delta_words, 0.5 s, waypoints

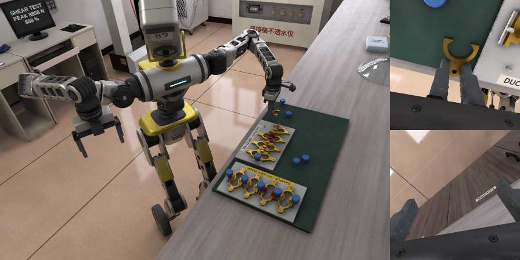R -341 584 669, 0 100 0, 87 0 49, 110. L 303 821 1126, 0 100 0, -49 0 -87, 15. Base. Camera 881, -5 63 78, 100 8 0

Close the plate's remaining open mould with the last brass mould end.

R right 0 L left 37 near 78 cw 3 close 15 B500500500
